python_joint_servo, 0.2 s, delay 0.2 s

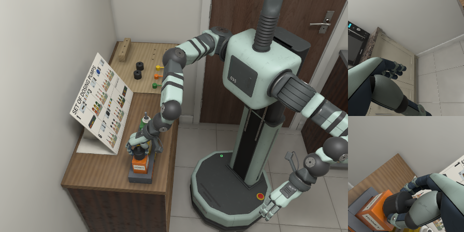R joints 103 -9 65 57 84 11 15, 594 -40 156, 0 0 -100, 77 -64 0, 41, tips 13 12 105, 20 64 105, 6 66 106, -8 34 52. L joints 128 112 76 133 80 8 -73, 342 418 192, 1 1 -100, -100 5 -1, 81, tips 13 10 103, 18 -89 104, 3 -89 105, -11 -90 102. Torso joints 777. Base. Camera 849 584 1067, -38 -57 -73, -83 56 0
right.servo_j([1.794, -0.154, 1.142, 0.999, 1.464, 0.192, 0.262])
right.gripper.move(0.041)
right.move_thumb(0.013, 0.012, 0.105)
right.move_index(0.020, 0.064, 0.105)
right.move_middle(0.006, 0.066, 0.106)
right.move_ring(-0.008, 0.034, 0.052)
left.servo_j([2.232, 1.963, 1.334, 2.323, 1.394, 0.138, -1.274])
left.gripper.move(0.081)
left.move_thumb(0.013, 0.010, 0.103)
left.move_index(0.018, -0.089, 0.104)
left.move_middle(0.003, -0.089, 0.105)
left.move_ring(-0.011, -0.090, 0.102)
torso.move(0.777)
base.move(0.000, 0.000, 0.000)

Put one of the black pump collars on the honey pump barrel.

right.servo_j([1.797, -0.162, 1.141, 0.990, 1.467, 0.188, 0.259])
right.gripper.move(0.026)
right.move_thumb(0.013, 0.015, 0.105)
right.move_middle(0.006, 0.064, 0.106)
right.move_ring(-0.008, 0.034, 0.053)
left.servo_j([2.232, 1.966, 1.334, 2.321, 1.394, 0.137, -1.277])
